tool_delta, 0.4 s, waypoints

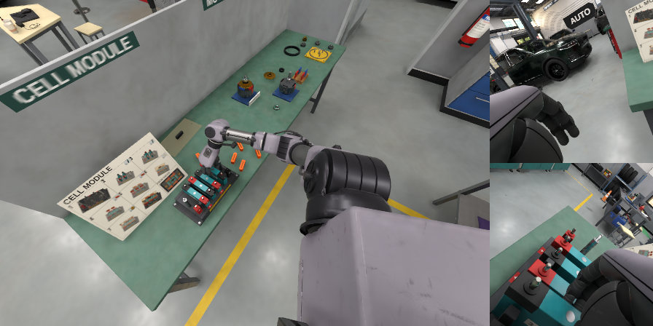R -157 791 439, -3 100 1, -55 -1 -84, 22, tips 15 29 124, 22 65 125, 5 65 125, -12 43 56, -28 40 51. L -121 729 -325, -27 94 19, 95 29 -9, 42, tips 15 -18 124, 23 -75 125, 5 -75 125, -13 -76 122, -34 -76 109. Base. Camera 1714, 0 86 52, 100 0 0

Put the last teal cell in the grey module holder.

R498500503500501500485t502523492i499487496m500488495r500500500l500500500 L501500500500500500501t500500500i500500500m500501500r500500500l500500500 B500500500
